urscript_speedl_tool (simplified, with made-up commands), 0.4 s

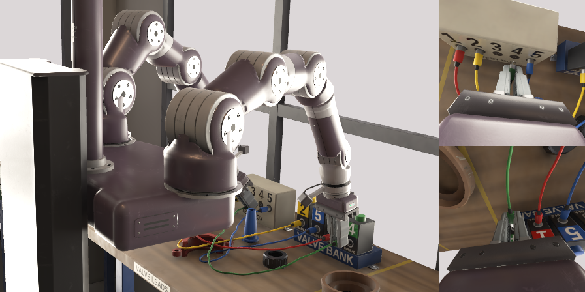R 307 553 1418, 15 98 11, -58 0 81, 14. L 105 560 1698, 51 77 38, 59 0 -81, 14. Base. Camera 631, 1 23 97, 100 -3 0

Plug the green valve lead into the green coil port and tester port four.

right: speedl(in_tool([-0.004, 0.000, 0.026, -0.01, 0.00, 0.00]), a=5)
right: rq_move(254)
left: speedl(in_tool([0.002, 0.001, 0.002, 0.00, 0.00, 0.00]), a=5)
left: rq_move(254)
set_base([0.000, 0.000, 0.000])
